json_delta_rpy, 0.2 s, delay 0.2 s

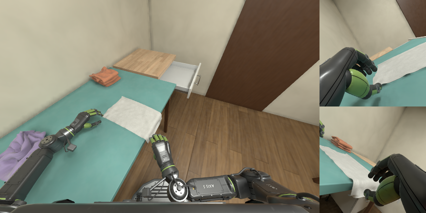R 322 37 838, 67 34 -67, 66 16 74, 26, tips 15 26 124, 21 67 126, 4 67 125, -12 68 122, -27 70 109. L 470 358 845, 61 -43 -67, -63 25 -73, 27, tips 15 -25 125, 21 -67 125, 4 -68 125, -13 -68 122, -28 -70 110. Base. Head 0 48. Camera 99 2 1362, 67 0 -74, 0 -100 0

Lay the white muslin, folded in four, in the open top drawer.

{"right": {"position": {"x": 1.1, "y": -7.7, "z": 14.5}, "grip": 0.54, "thumb": {"thumb_x": -0.2, "thumb_y": -18.2, "thumb_z": -0.8}, "index": {"index_x": 0.7, "index_y": 18.7, "index_z": 0.0}, "middle": {"middle_x": -0.2, "middle_y": 14.0, "middle_z": 0.4}, "ring": {"ring_x": 0.0, "ring_y": 14.8, "ring_z": -0.1}, "little": {"little_x": 0.0, "little_y": 17.9, "little_z": 0.0}}, "left": {"position": {"x": -4.5, "y": -11.0, "z": 15.8}, "grip": 0.55, "thumb": {"thumb_x": 0.1, "thumb_y": 17.6, "thumb_z": -0.2}, "index": {"index_x": 0.0, "index_y": -18.2, "index_z": 0.0}, "middle": {"middle_x": 0.0, "middle_y": -18.8, "middle_z": -0.1}, "ring": {"ring_x": 0.0, "ring_y": -14.9, "ring_z": 0.0}, "little": {"little_x": -0.1, "little_y": -17.8, "little_z": 0.0}}}
